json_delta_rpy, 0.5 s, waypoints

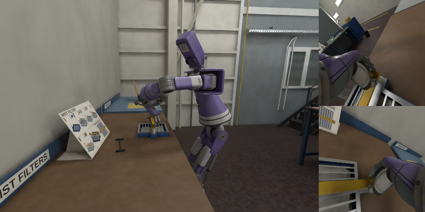R 413 -134 104, 0 0 -100, 82 -57 0, 23, tips 14 28 124, 24 66 125, 6 67 125, -10 43 56. L 418 134 104, 0 0 -100, 75 -66 0, 23, tips 16 -29 123, 24 -67 125, 6 -67 124, -10 -43 56. Base. Camera 481 1252 465, -9 -98 -19, -100 10 0

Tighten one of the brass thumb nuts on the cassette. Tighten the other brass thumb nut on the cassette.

{"right": {"position": {"x": -0.1, "y": -0.4, "z": -0.8}, "rotation": {"roll": 0.0, "pitch": 0.3, "yaw": 28.0}, "grip": 0.30, "thumb": {"thumb_x": 0.0, "thumb_y": -3.5, "thumb_z": 0.2}, "index": {"index_x": 0.0, "index_y": 3.2, "index_z": 0.2}, "middle": {"middle_x": -0.4, "middle_y": 3.4, "middle_z": 0.4}, "ring": {"ring_x": 0.0, "ring_y": -0.2, "ring_z": 0.4}}, "left": {"position": {"x": -0.3, "y": 0.5, "z": -0.1}, "rotation": {"roll": 0.1, "pitch": -0.2, "yaw": 27.9}, "grip": 0.29, "thumb": {"thumb_x": 0.4, "thumb_y": 3.3, "thumb_z": 0.3}, "index": {"index_x": 0.4, "index_y": -3.3, "index_z": 0.2}, "middle": {"middle_x": 0.0, "middle_y": -3.1, "middle_z": 0.4}, "ring": {"ring_x": 0.0, "ring_y": 0.8, "ring_z": 0.8}}, "base": {"forward": 0.1, "left": 0.0, "turn_left": 0.0}}
